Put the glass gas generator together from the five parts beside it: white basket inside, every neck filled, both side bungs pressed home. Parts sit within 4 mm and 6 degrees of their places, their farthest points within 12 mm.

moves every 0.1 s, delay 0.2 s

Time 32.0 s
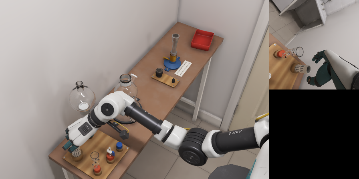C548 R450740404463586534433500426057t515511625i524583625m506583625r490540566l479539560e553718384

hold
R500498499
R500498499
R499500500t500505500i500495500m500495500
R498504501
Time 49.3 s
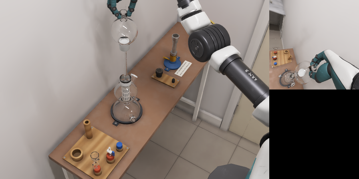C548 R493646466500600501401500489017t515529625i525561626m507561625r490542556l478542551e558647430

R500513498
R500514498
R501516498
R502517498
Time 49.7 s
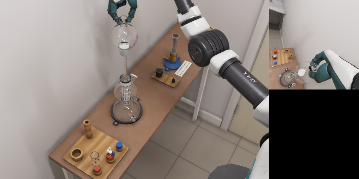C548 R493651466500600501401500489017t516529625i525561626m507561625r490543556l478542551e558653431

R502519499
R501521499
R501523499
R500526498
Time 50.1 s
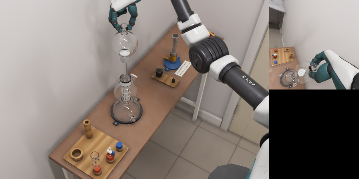C548 R493660466500600501401500489017t516529625i525561626m507561625r490543556l478542551e560660431

R500527498
R501529498t501518495
R501530498
R501529498
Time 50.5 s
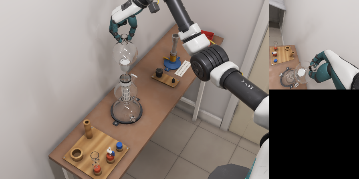C548 R493671466500600501401500489017t516529625i525561626m507561625r490543556l478542551e563669432

R501526498
R501524498
R500519498
R500515498
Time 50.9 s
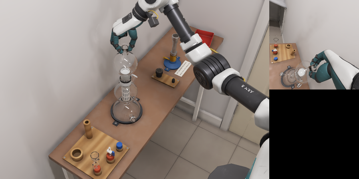C548 R493684466500600501401500489017t515529625i525561626m507561625r490543556l478542551e566678431

R500512498
R501510499
R501507499
R501504499
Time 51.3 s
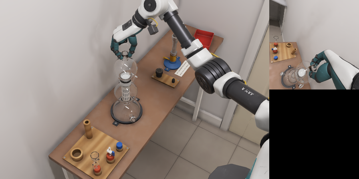C548 R493690466500600501401500489017t515529625i525561626m507561625r490543556l478542551e568682430

hold
R501502498
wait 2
Rt502509498i499495499m500496499
Rt501500500i500500501m500499500
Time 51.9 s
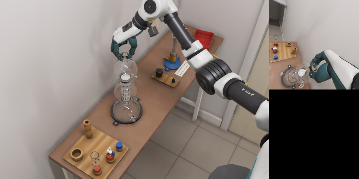C548 R493691466500600501401500489017t515529625i525560625m507561625r490543556l478542551e568683430

R501501498t500498500i500502500m500502500
R501500498t500496500i500504500m500504500
R501495498t500490500i500512499m500511500r500499502l500499501
R501489497t500484499i499520499m500520499r500500504l500500503
R500486494500500500500t500488500i499515500m500515500r500499504l500499503
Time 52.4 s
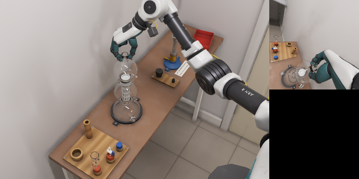C548 R493692466500600501401500489024t515526625i525564626m507564626r490543556l478542551e568684430

R500489488i499508500r500498506l501498506
R498496477499500499500t500499500r500498505
R497503465498500499500r500499504l500500503
R493511454497499498500r500500502l500500502
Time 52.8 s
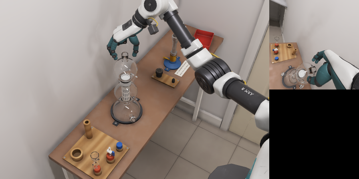C548 R493688463500600501401500489054t514512625i524581626m507581625r490541562l478540556e568682430

R490517449496499499500r500500502
R486522446496499499500
R484524448496499499500
R481526449496499499500l501500500
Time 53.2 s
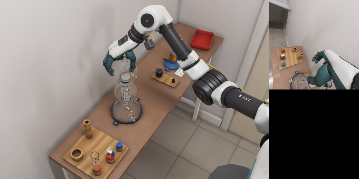C548 R490694445502600496401502488054t514513624i524581626m507581626r490540566l478539559e566691426

R479527451496500500500
R478528452496500500500
R478528453496500500500
R478528453496500500500
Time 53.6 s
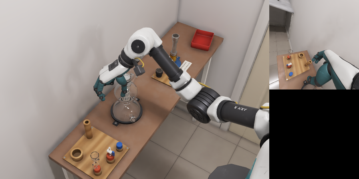C548 R482705426503600491401502487054t514513624i524581626m507581626r490540566l479539559e562702415

R478529453497500501500
R479530453497501501500
R482531456497501501500
R486531462497501501500
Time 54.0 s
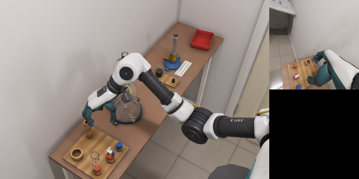C548 R473717407503599486401501487054t514513624i524581626m507581626r490540566l479539559e557712401

R490530469
R495523481499501500500
R499515490
R500507496
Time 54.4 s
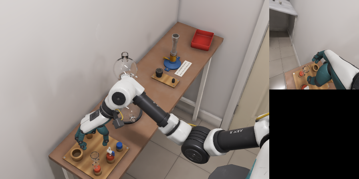C548 R467729393502599483401500489054t514513624i524581626m507581626r490540566l479539559e556719387

hold
hold
hold
hold
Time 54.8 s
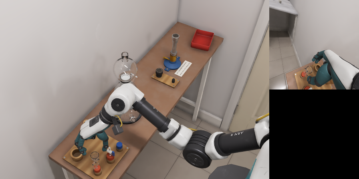C548 R467733391502598482401500489054t514513624i524581626m507581626r490540566l479539559e556721384

hold
R500498500
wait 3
R500502498t501505500i500495500m500495500
R500507498
R500514497t500505500i500495500m500494500
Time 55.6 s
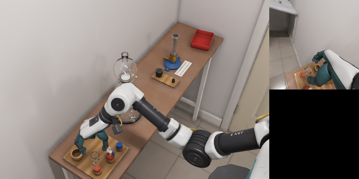C548 R467733392502598482401500489054t514513624i524581626m507581626r490540566l479539559e556721384

R500517497500500501500t500504500i500495500m500494500
R501516496t500504500i500494500m500494500
R501512497t500504500i500494500m500494500
Rt500504500i500494500m500494500
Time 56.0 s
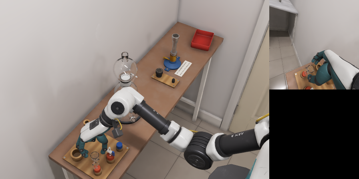C548 R467738391502598482401500489042t515518624i524575626m507574626r490540566l479539559e558722383

R500501499t500504500i500494500m500494500
Rt500504500i500494500m500494500
Rt500504500i500494500m500494500
Rt500505500i500494500m500494500
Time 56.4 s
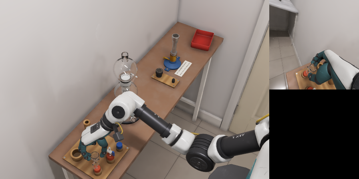C548 R467741391501598482401499489029t515523624i524567626m507566626r490540566l479539559e559723382

Rt500503499i500498499m499498499
Rt501510498i499496499m499497498r500500498l500500499
Rt501516496i499494498m499494497r500500497l500500497
Rt501517496i499493498m500493497l501500497
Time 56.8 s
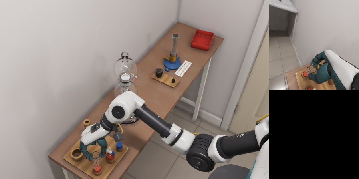C548 R467741391501598482401499489024t515524625i524563626m507562626r490540566l479539559e559723382

Rt501517496i499490497m500491497r500500497
Rr500500497l501501498
Rl500500498
Ri498491497r500500497l500500498
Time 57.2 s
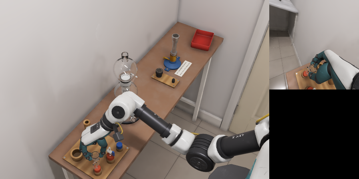C548 R467741391501598482401499489022t515526624i524563626m506562625r490540563l479539556e559723382

R500495498l500500498
R500490498
R500482499t502517495r500501497l500501498
R500474501
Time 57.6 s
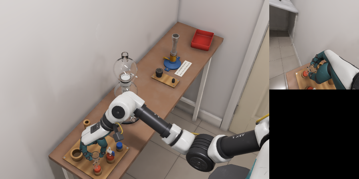C548 R467741391501598482401500489022t515526625i524562626m506562626r490540560l479540554e559723382

R500465506
R500459514500499500500r500501499l500501499
R501456522
R501455528
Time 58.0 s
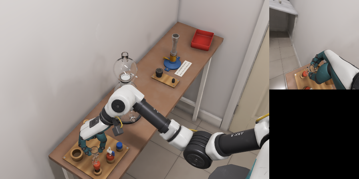C548 R467732392501598482401499489022t515526624i524562626m506562626r490541557l478541552e556721385

R502455531500499499500r499501499
R503457532
R504457532
R505458532501500500500
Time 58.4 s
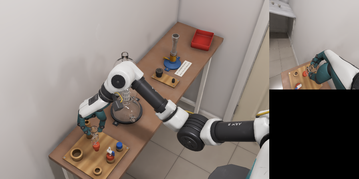C548 R467715403502598482401500488022t515526624i524562626m506562626r490542556l478541551e552711396

R506457532
R508457532
R509457531501500501500
R510458531
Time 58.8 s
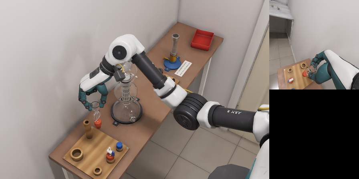C548 R469699416502598483401500487022t515526624i524562626m506562626r489542556l478542551e549698408

R512458531
R514458531501501500500
R515459531
R517460531
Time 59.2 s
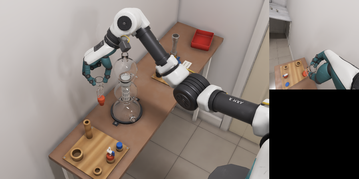C548 R473682430502599483401499487022t515526624i524562626m506562626r489542556l478542551e549685417

R519462533
R520464533
R521467535500501501500
R523471537
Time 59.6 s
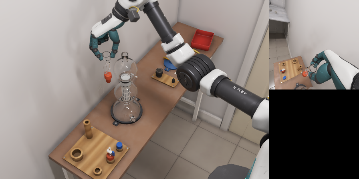C548 R480667443501599484401499488022t515526624i524562626m506562626r489542556l478542551e551670424

R523478536
R521485533500500500500
R515493524
R510500516
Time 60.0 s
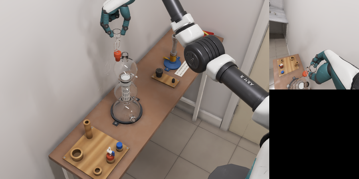C548 R488656458500599483401499489022t515526624i524562626m506562626r489542556l478542551e557655429

R505503507500500500500
hold
hold
hold
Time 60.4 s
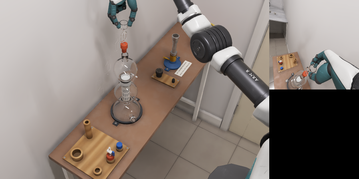C548 R493655466501598483401499489022t515526624i524562626m506562626r489542556l478542551e560649431

hold
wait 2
R501498497
hold
Rt503517495r500501500
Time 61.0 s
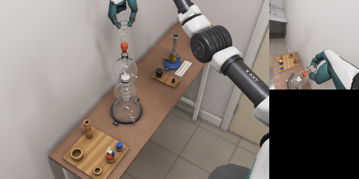C548 R493656467501598483401499489022t515526624i524562626m506562626r489542556l478542551e560650431

hold
hold
R501500498
R501501497501500499500
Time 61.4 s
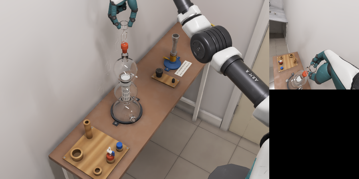C548 R493656466501598483401499489022t516526624i524563626m506561626r490543556l478542551e560650431

R501503497
R500503497502500499500
R500504498
R501504498
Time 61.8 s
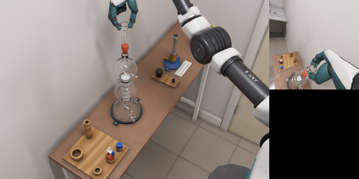C548 R493657466502599484401500489022t516526624i524563626m506561626r490543556l478542551e560651431

R501504498
R501504498
R501504497
R501505498
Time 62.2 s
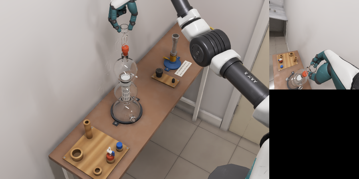C548 R493659466502599485401500489022t516526624i524563626m506561626r490543556l478542551e560653431

R500507498
R500507499
R500506499t501517496
R501506499
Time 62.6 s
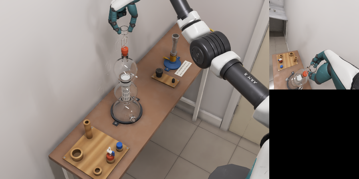C548 R493661466502599485401500489022t516526624i524562626m506561626r490543556l478542551e560655432

R501506498
R501506498
R500505498
hold
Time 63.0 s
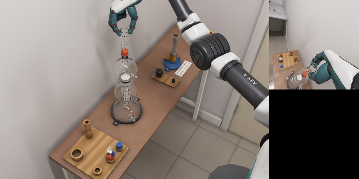C548 R493663466502599485401500489022t516525624i524562625m506561625r490543556l478542551e560657432

hold
Rt501513497i499493498m500494497
R501501499t500504499i499498499m500498499
R501500499t500499500i500501500m500501500
R501499499t500497500i500503500m500503500
R500495498t500495500i500505500m500505500
R500491498t500484500i500519500m500521500r500498503l501498502
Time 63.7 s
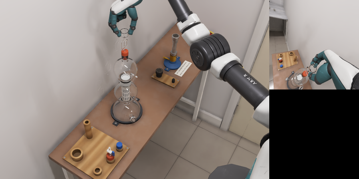C548 R493664466502599485401500489024t516524624i524564625m506562625r490543556l478542551e561658432

R500486495t500489500i500516500m500517500r501497504l501498505
R501486490501500501500t500494500i500510500r500498506l500499504
R500491480503498503500m500502500l500499503
R498500470505497504500t500501500l500500502
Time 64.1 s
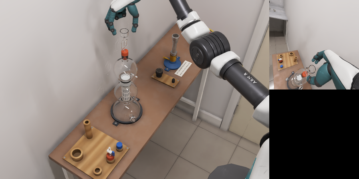C548 R493661466502599484401500489054t515511624i524580626m507580625r490540560l479540554e560656432

R495513461506495504500r500500502
R493524456506495504500r500500502l501500502
R491534457505494503500r500500502
R489539462505494502500r500500502l500500502
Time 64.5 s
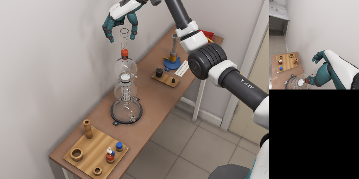C548 R491663454497600492401496484054t515512624i524581626m507581626r490540563l478539557e560666431

R488544465504494501500r500500502l500500502
R489545469504495501500
R489546471503495500500
R490548472503495499500
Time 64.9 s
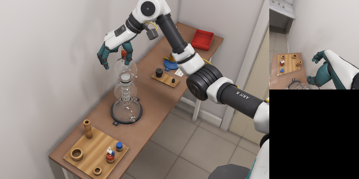C548 R487680440495600498403494476054t515512624i524581626m507581626r490540566l478539559e561685425

R491548472503495499500
R492549472504495500500
R493549472504495500500
R494548472503495499500
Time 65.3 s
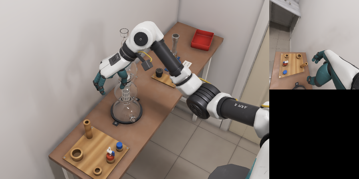C548 R482700429495600502405496469054t515512624i524581626m507581626r490540566l478539560e562699417

R495547470503496499500
R497547469504496500500
R499547468504496501500
R500547469504496501500
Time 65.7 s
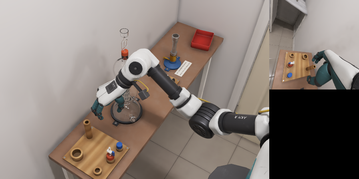C548 R480720418496600507407499463054t515512624i524581626m507581626r490540566l478539560e564712407

R500547470504496501500
R501546473504496501500
R501542479504497501500
R501536486503498501500
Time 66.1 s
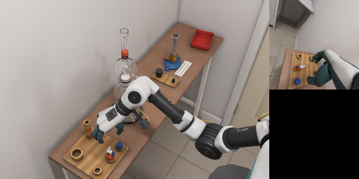C548 R480739407494599512409500458054t515512624i524581626m507581626r490540566l478539560e569724393

R500526493
R500516497
R500507499500500501500
hold
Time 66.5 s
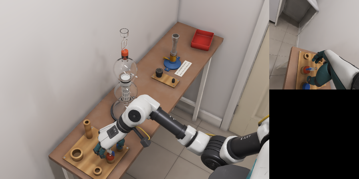C548 R480753402493599515410501456054t515512624i524581626m507581626r490540566l478539560e573729385

hold
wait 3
R500498500
hold
hold
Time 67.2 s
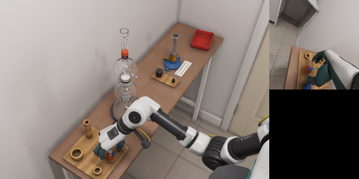C548 R480754402493599515410500456054t515512624i524581626m507581626r490540566l478539560e574730384

hold
R499503499t500505500i500495500m500495500
R499508500
R499514500t500505500i500495500m500494500
R499517500501500500500t500504500i500494500m500494500
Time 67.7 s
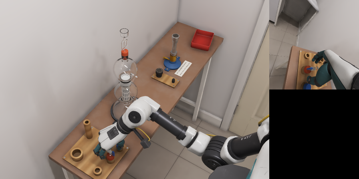C548 R480755403492599515410500456052t515513624i524580626m507580626r490540566l478539560e574729384

R499515500t500504500i500494500m500494500
R499511500t500504500i500494500m500494500
R499505500t500504500i500494500m500494500
Rt499504500i500494500m500494500
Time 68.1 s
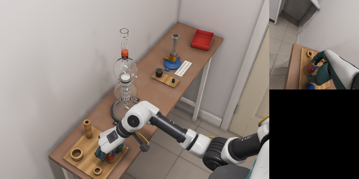C548 R479761403493598516410501456038t515519624i524572626m506572626r490540566l478539560e574730383

Rt499504500i500494500m500494500
Rt500504500i500494500m500494500
Rt500505500i500499500m500497500
Rt500504499i499497499m500498499
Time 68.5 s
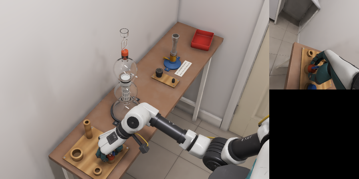C548 R479763403493598516410500456027t515524624i524565626m506565626r490540566l478539560e574730383

Rt501510498i499494498m500495498r500500498l501500498
Rt501515496i498491497m499492496r500500497
Rt501516496l501500497
Rt501516496i498490498m499492497r500500497l501500497
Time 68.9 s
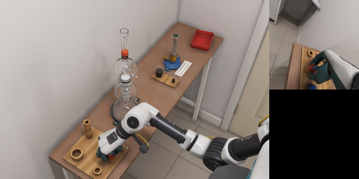C548 R479763403493598516410500456023t515526624i524563626m507563626r490540565l479539559e574730383

Ri499490497r500500497
Rr500500497l501500498
Ri499491497m500493497r500500497l500500498
R501495499
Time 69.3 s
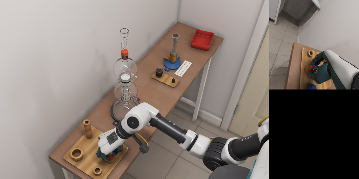C548 R479763403493598516410500456019t515527624i524561626m506561625r490540562l479539556e574730383

R501490499t502515496i499493498r500501497l500500498
R501483500
R502477502499500500500
R509474509496503500500r500501498l500501499
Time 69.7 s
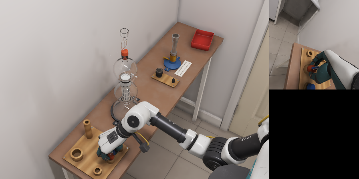C548 R479761403493598516410500456018t515528624i524561625m506560625r490540558l479539553e574730383

R517476519493506499500
R525480529491509499500
R531484536489510498500t501514496r499501499l500501499
R534486539488511498500
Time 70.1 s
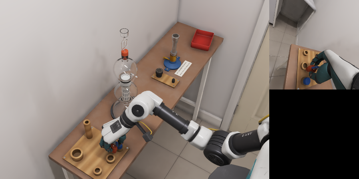C548 R483752409494599510408498461018t515528624i524561625m506560625r490541557l478540552e576728389

R535486540488512498500
R534486539488513499500
R534485540488513499500
R532483540489513499500
